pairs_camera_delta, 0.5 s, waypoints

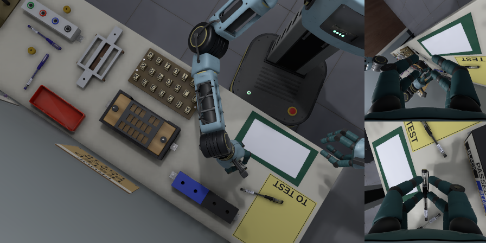R 179 123 1083, 41 29 86, -74 65 14, 8, tips 19 -12 131, 19 13 131, -19 11 131, -19 -11 131. L 439 70 1015, -67 -22 71, 15 89 42, 23, tips 19 20 131, 19 -20 131, -19 -20 131, -19 20 131. Base. Camera 1186, -1 -11 -99

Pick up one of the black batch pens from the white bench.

R: position x=+79 y=-26 z=-32 rotation rx=+2.9 ry=+39.5 rz=+15.1 grip=-8 thumb thumb_x=+0 thumb_y=+5 thumb_z=-2 index index_x=+0 index_y=-9 index_z=-3 middle middle_x=+0 middle_y=-6 middle_z=-2 ring ring_x=+0 ring_y=+6 ring_z=-2 | L: position x=-21 y=-10 z=+14 rotation rx=+15.4 ry=-11.9 rz=-5.5 grip=+1 thumb thumb_x=+0 thumb_y=+0 thumb_z=+0 index index_x=+0 index_y=+0 index_z=+0 middle middle_x=+0 middle_y=+0 middle_z=+0 ring ring_x=+0 ring_y=+0 ring_z=+0
